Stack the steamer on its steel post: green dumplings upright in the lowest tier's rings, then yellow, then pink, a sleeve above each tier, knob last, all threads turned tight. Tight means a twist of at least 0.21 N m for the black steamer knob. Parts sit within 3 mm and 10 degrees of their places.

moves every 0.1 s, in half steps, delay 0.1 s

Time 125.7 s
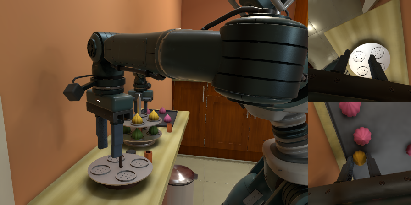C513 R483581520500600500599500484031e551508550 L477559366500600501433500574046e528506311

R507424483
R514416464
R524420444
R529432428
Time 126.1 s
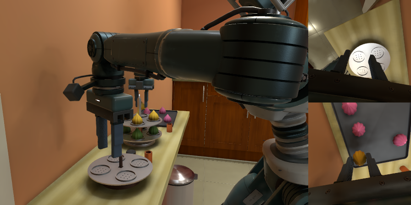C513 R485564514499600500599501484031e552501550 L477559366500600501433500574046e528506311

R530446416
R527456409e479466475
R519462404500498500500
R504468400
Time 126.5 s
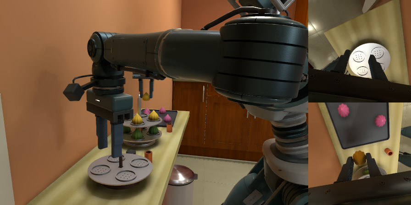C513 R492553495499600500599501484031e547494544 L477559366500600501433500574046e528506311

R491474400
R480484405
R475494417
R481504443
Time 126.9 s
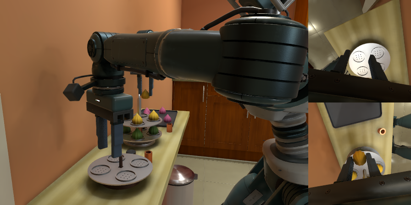C513 R489548474499600500599501485031e536491531 L477559366500600501433500574046e528506311

R489510470
R497508488
hold
hold
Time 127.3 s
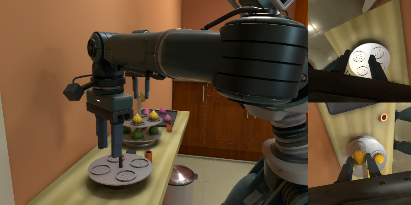C513 R487549467499600500599501485031e534492527 L477559366500600501433500574046e528506311

hold
R500510500
R500520500
R500536500
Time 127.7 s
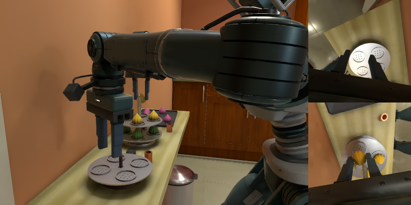C513 R487551467499600500599501485031e533492528 L477559366500600501433500574046e528506311

R498548501e496516500
R498550501
R500542500
R500528500
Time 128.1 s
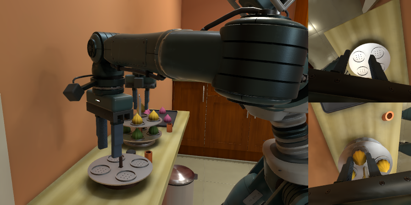C513 R487562468499600500599501485031e532497528 L477559366500600501433500574046e528507311

R500514500500500500515
hold
hold
R500500500
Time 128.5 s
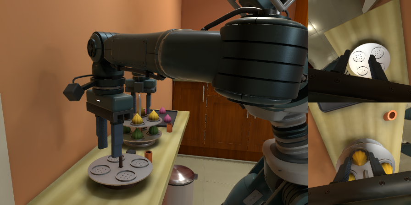C513 R487564468499600500599501485046e532498528 L477559366500600501433500574046e528507311

hold
hold
R500486500 L503490505500500500492
R501470502 L507482514
R504454518500496500500 L518484540
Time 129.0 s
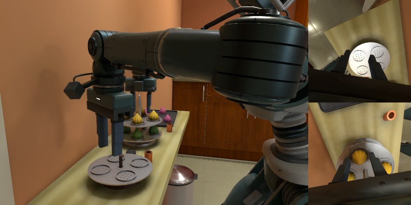C513 R487560468499600500599501485046e533497528 L478557367500600501433500574038e528506311

R509446540500492500500 L527492565
R513460563500480500500 L536506583
R516484577499470498500 L540516592
R517498581499466498500 L540522592e450486544
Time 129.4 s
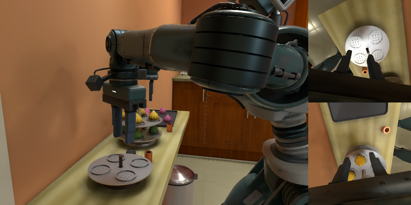C513 R489552478499600500600501496046e538494534 L484557381500600500433500574038e522504315

R516504579500464500500 L540526592502502499500e448488552
R516506574500462500500 L539534588e448494557
R516508574500462500500 L536544583e449500560
R515508575500464500500 L530554566
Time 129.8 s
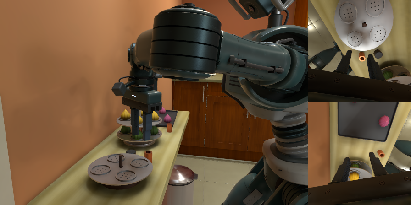C513 R493553497500600499596501528046e550497548 L494565403500600500433500574038e508502330

R515510575502466499500e546510535 L521558548502500499500
R517514576502468499500e547508533 L511548526
R516518573500474500500e545512529 L504532509
R510520553500484500500 L503516501
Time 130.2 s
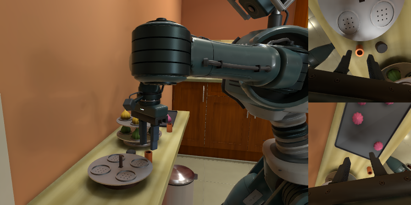C513 R497556514500600499587501550046e561500555 L497576410500600500433500574038e503506337

R505520529 L500504500
R503512512
R501504502
hold
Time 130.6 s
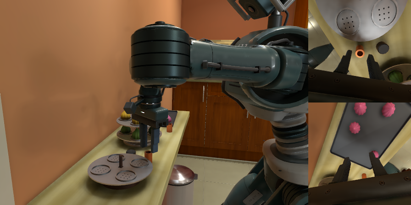C513 R498559518500600499586500552046e563502556 L497576410500600501433499574038e503506337

hold
L497508499
L496516497
L499524498
L500526500
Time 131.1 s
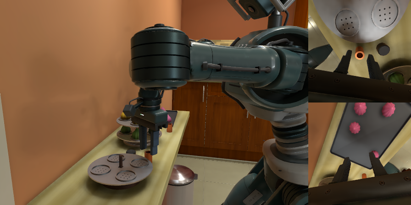C513 R498559518500600500586500552046e563502556 L497579410500600501433500574038e503508337

L500520500
L500512500
L500506500
hold
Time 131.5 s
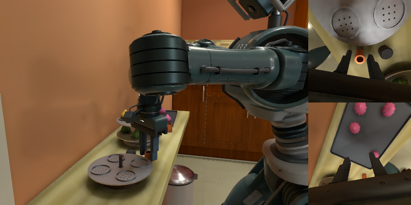C513 R498559518500600500586500552046e563502556 L497582410500600501433500574038e502509337

hold
L500500500500500500481
hold
hold
hold
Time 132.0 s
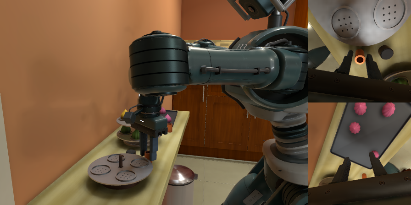C513 R498559518500600500586500552046e563502556 L497583410500600501433500574023e502510337

L500498500
L500488500
L500474500
L499454503
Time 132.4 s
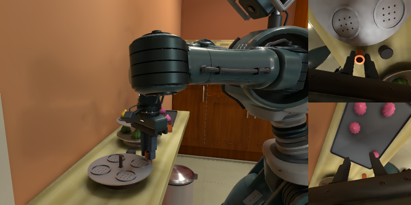C513 R498559518500600500586500552046e563502556 L497581410500600501433500574022e502509337

L500434504
L497416513
L495408522e496454520
L493410535e491452531
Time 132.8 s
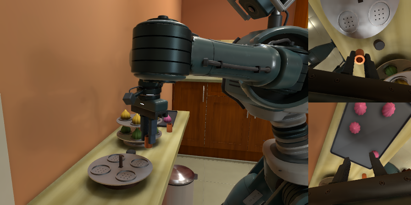C513 R498559518500600500586500552046e563502556 L496565412500600501433499574022e503500338

L492416546500502500500e486456545
L488426557e483460557
L484432568
L483440575
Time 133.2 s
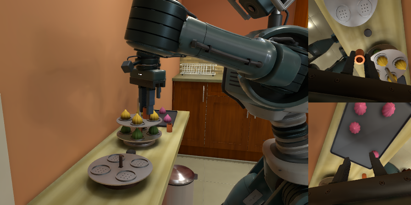C513 R498559518500600500586500552046e563502556 L494549421500600501434499575022e500493346

L482448578500502500500
L482450580
L482452580
L483458575
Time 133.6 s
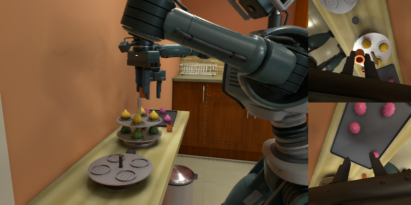C513 R498559518500600500586500552046e563502556 L489535441500600500434500575022e497486369

L487468564
L490482547
L494496528
L496502511
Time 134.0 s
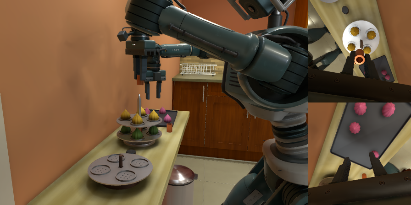C513 R498559518500600500586500552046e563502556 L486529453500600500434500575022e497484380

hold
hold
L500508500
L500518500
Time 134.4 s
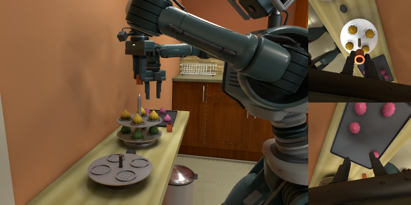C513 R498559518500600500586500552046e563502556 L486529454500600501434499575022e497484381

L500528500
L500536500e496508497
L500532500
L500524500
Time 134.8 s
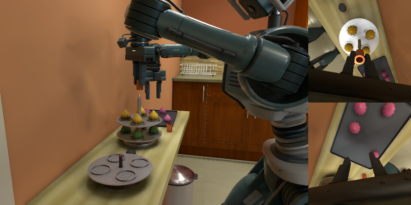C513 R498559518500600500586500552046e563501556 L486536454500600500434500575022e496486380

L500520500
L500520500
L500520500
L500522500
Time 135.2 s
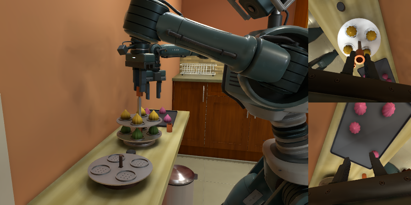C513 R498559518500600500586500552046e563502556 L486540454500600501434499575022e496488380

L500532500
L500544500
L500554500
L500558500
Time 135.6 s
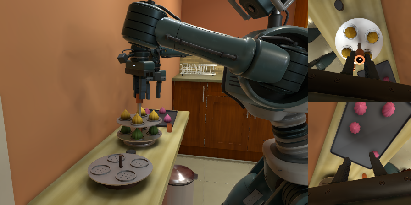C513 R498559518500600500586500552046e563501556 L486549454500600501434499575022e494493380

L500552500
L501542502
L501528502
L501516502500500500513
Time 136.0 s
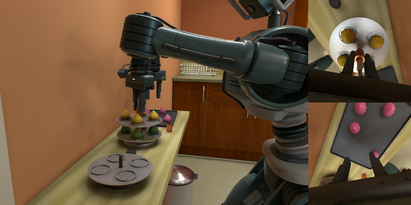C513 R498559518500600500586500552046e563501556 L486559454500600500434500575022e493497380

hold
hold
L499500498
hold
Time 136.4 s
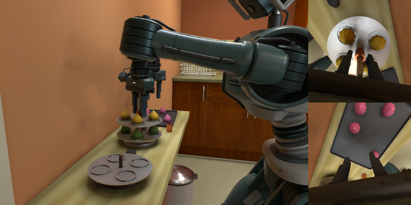C513 R498559518500600500586500552046e563501556 L486561454500600500434500575035e493498380

hold
hold
L500488500
L500474500500500500515
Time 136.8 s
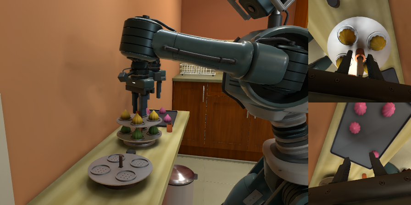C513 R498559518500600500586500552046e563501556 L486560454500600500434500575035e493498380

L496452497
L488438493
L460462477500496500500
L438498459500490500500
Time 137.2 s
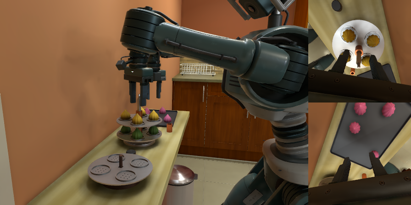C513 R498559518500600500586500552046e563501556 L484550453500600501434499575050e494494379

L441522435500486500500
L458528418500484500500e503508429
L477522407500484500500
L490514402500482500500
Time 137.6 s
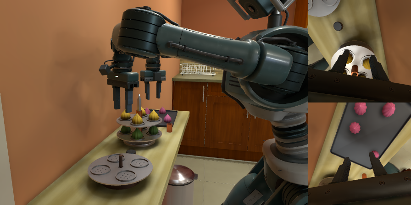C513 R498559518500600500586500552046e563502556 L473555437500600501426499567050e494496368

L499512402500482500500
L503510401500482500500
L507506401500482500500
L509506400499482498500
